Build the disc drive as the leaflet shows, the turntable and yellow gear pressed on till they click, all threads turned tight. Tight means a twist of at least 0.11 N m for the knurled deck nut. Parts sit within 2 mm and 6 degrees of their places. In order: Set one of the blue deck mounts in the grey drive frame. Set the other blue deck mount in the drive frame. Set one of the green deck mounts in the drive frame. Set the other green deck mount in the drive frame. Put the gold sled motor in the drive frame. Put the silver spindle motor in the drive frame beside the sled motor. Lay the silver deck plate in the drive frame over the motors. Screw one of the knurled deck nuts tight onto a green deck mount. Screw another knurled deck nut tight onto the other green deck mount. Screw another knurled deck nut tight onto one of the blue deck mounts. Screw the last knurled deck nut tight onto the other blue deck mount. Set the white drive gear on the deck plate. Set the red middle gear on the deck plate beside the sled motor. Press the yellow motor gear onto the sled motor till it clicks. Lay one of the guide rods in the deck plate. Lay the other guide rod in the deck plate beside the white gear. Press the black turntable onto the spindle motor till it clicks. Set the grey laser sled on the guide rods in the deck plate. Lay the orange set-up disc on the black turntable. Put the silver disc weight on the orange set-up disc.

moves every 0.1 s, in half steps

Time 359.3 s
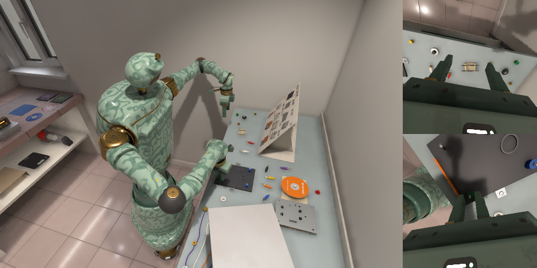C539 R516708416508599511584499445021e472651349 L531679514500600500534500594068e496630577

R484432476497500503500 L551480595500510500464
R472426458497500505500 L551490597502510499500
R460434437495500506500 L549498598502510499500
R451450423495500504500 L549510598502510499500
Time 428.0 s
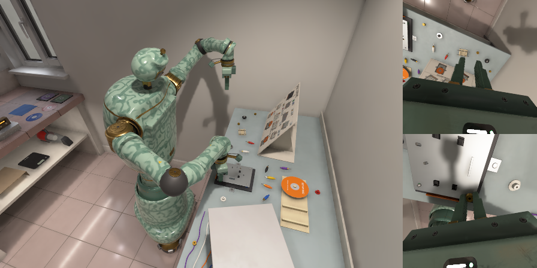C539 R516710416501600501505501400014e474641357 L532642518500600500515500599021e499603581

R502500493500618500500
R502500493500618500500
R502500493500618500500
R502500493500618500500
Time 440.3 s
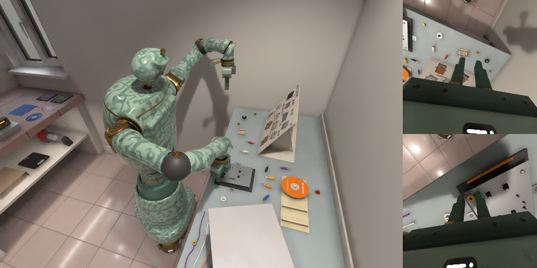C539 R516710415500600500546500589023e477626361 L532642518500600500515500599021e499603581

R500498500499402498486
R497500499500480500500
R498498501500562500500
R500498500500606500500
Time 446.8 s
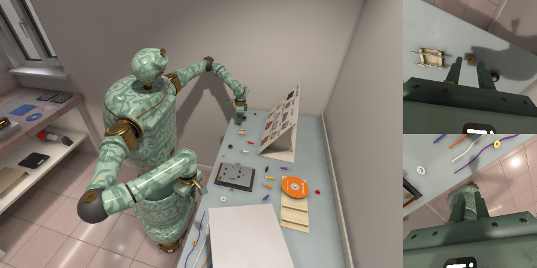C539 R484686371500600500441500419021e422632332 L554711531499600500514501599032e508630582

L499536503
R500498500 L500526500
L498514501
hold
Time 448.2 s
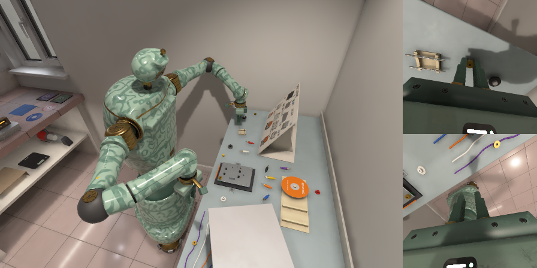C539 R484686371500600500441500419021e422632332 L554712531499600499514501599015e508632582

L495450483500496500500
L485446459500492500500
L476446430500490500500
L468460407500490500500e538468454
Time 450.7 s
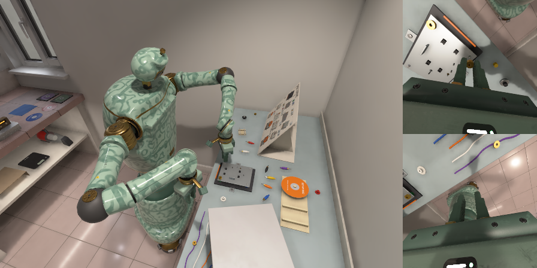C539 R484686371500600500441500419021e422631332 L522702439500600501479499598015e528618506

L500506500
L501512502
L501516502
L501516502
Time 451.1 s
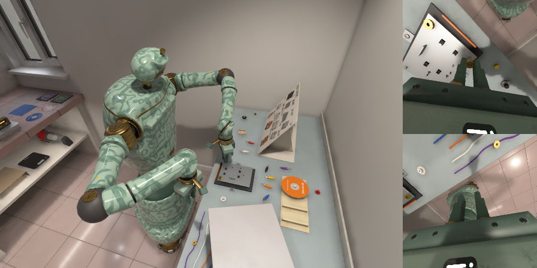C539 R484686371500600500441500419021e422631332 L523704440500600501479499598015e528619505

L498516501
L498516501
L500514500
L500510500
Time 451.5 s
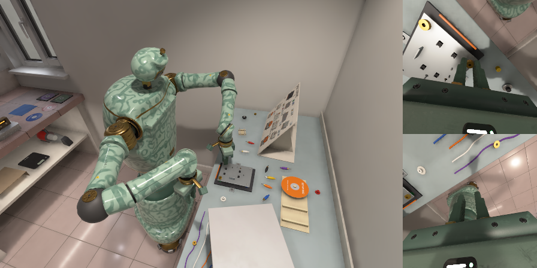C539 R484686371500600500441500419021e422631332 L523708440500600501479499598015e529622505

L498506501
L498504501
L500504500
L500504500
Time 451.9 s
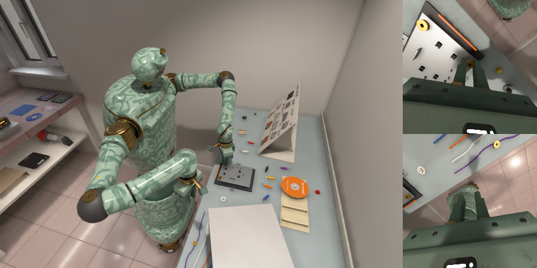C539 R484686371500600500441500419021e422631332 L523709440499600501479499598015e529623505

hold
hold
L500500500500544500500
L500502500500586500500
L500502500500604500500
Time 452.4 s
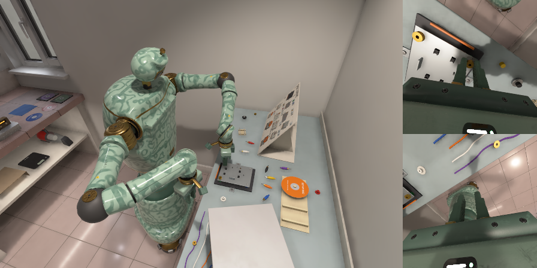C539 R484686371500600500441500419021e422631332 L523709440500600501509499600015e529625506

L500502500500606500500
L500502500500608500500
L500502500500608500500
L500502500500606500500
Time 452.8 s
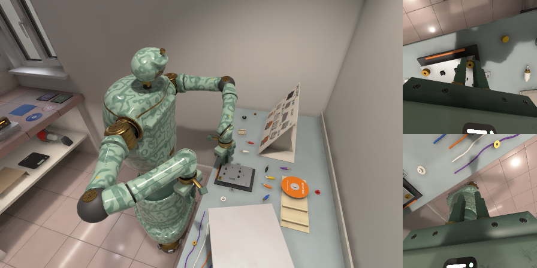C539 R484686371500600500441500419021e422631332 L523709440499600500577500564015e530632508

L500502500500606500500
L500502500500606500500
L501502502500606500500
L501502502500608500500
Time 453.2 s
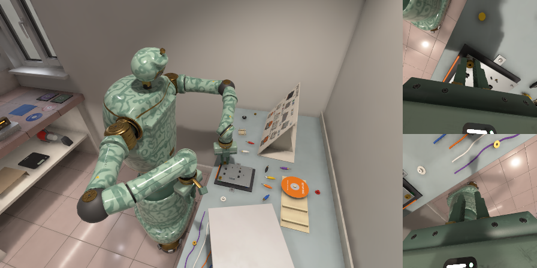C539 R484686371500600500441500419021e422631332 L523709439499600500600501493015e531638510

L501502502502608499500
L501502502502606499500
L501502502500606500500
L501502502500608500500
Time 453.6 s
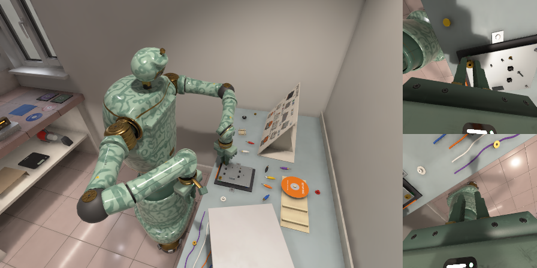C539 R484686371500600500441500419021e422631332 L523709439499600501566501425015e530643511

L501502502500608500500
L501502502500606500500
L501502502500606500500
L499502503500608500500
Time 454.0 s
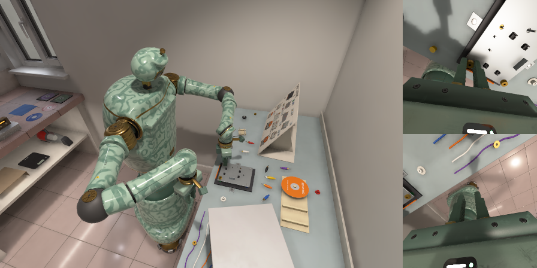C539 R484686371500600500441500419021e422631332 L523709439499600500494500400015e530649511

L499502503500608500500
L499502503500606500500e494534502
L499502503500606500500
L499502504502606499500
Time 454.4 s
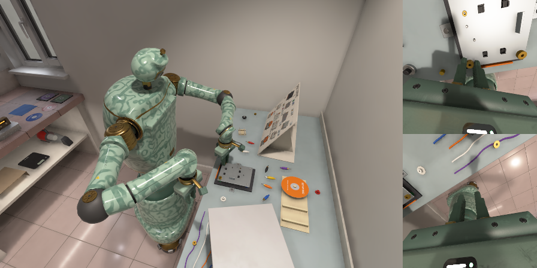C539 R484686371500600500441500419021e422632332 L523709439499600500426500433015e529655512

L499502504502608499500
L499502504502608499500
L499502504501606502500
L499502504501606502500
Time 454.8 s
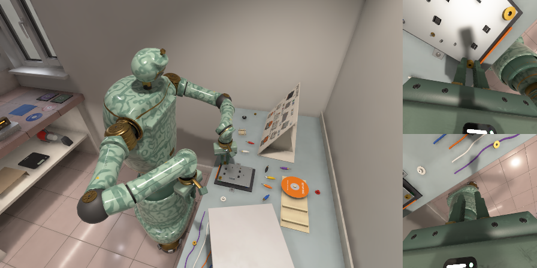C539 R484686371500600500441500419021e422632332 L522709439500600500400500505015e527659512

L499502504502600499500e489530497
L501502504502564499500
hold
L501502504500504500500
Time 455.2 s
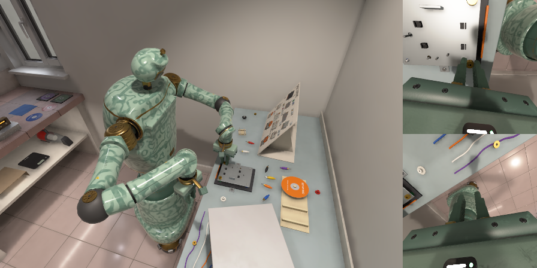C539 R484686371500600500441500419021e422632332 L522709439500600500413500550015e525663511

hold
hold
L500500500500500500500
hold
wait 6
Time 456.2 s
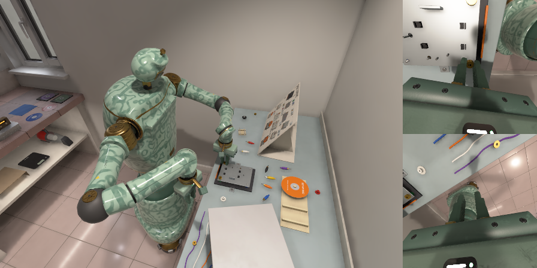C539 R484686371500600500441500419021e422632332 L522709439500600500414500550015e525664511

L500500500500492500510
L501500502500454500508
L499502503501412502500
L499500503501392502500
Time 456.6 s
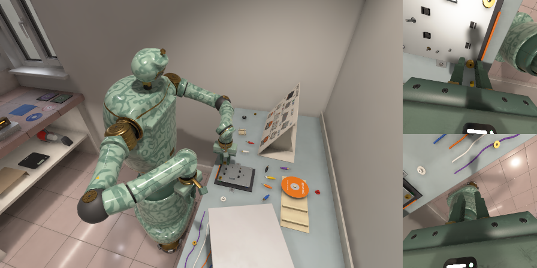C539 R484686371500600500441500419021e422632332 L522709439499600500402499520023e526661511

L501498502500388500500
L500498500500386500500
L498500501500386500500
L498500501500386500500
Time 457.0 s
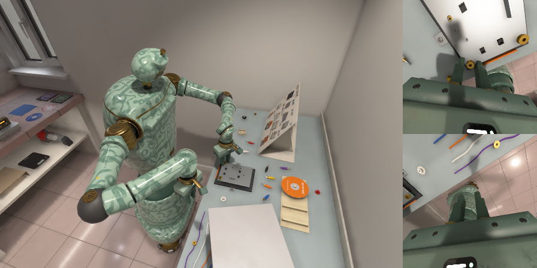C539 R484686371500600500441500419021e422632332 L523709439499600500419499441023e528655512

L498498501498386501500
L498498501498386501500
L500498500500388500500
L500498500501388502500
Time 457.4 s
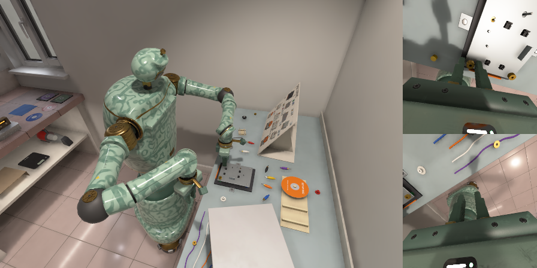C539 R484686371500600500441500419021e422632332 L523709440499600499490499401023e530649512

L500500500501386502500
L500500500500386500500e504480499
L500498500500386500500
L498498501498388501500
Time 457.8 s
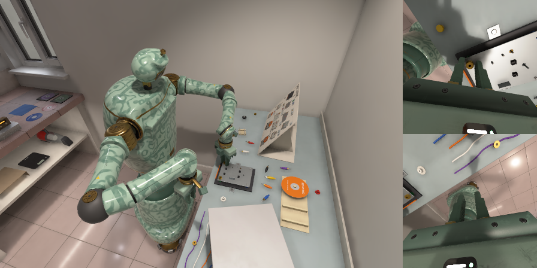C539 R484686371500600500441500419021e422632332 L523710439499600499567500426023e531645511

L498498501500388500500
L498500501500386500500
L500500500500386500500
L500498500499386503500
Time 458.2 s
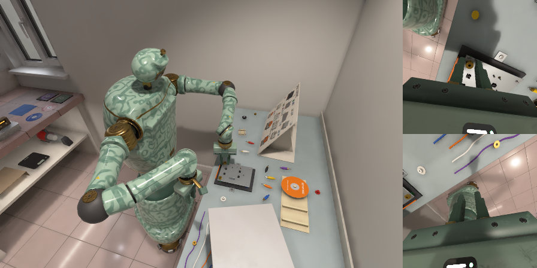C539 R484686371500600500441500419021e422632332 L523710440500600500600500499023e531638510

L500498500499386503500
L498498501500388500500
L498498501500388500500
L498498501498386501500
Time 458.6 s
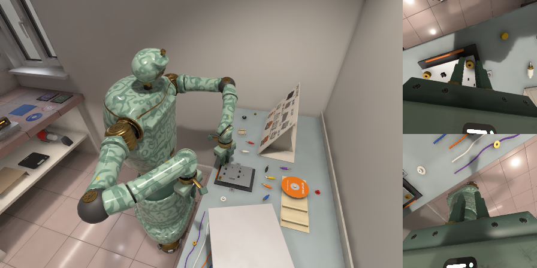C539 R484686371500600500441500419021e422632332 L523709439500600500568500574023e531632508

L501500502498386501500
L501500502501388502500
L498498501501388502500
L498498501500386500500
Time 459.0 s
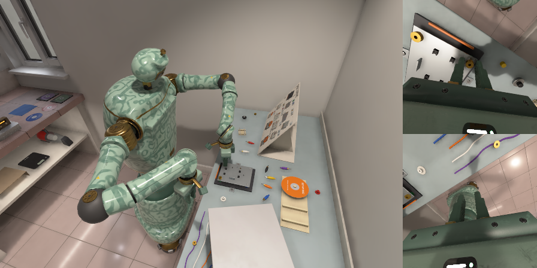C539 R484686371500600500441500419021e422632332 L523710440500600501491499600023e529625506

L498498501498402501486
L500498500498480501500
L498500501500562500500
L498500501500604500500
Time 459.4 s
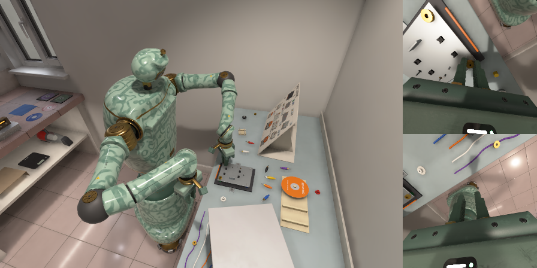C539 R484686371500600500441500419021e422632332 L523710440500600500473500596015e529624505

L499500503500614500500
L499500503499614498500
L499500503501614497500
L499500503502614499500
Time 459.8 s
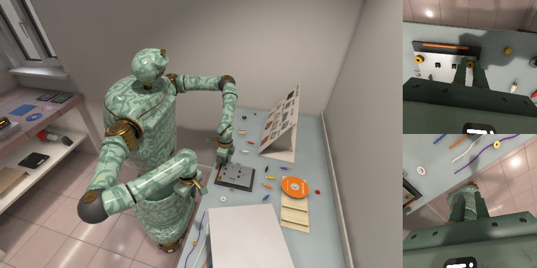C539 R484686371500600500441500419021e422632332 L523710439500600499553500585015e531631508

L499500503502614499500
L501500502502614499500
L501500504502614499500
L501500504499612498500
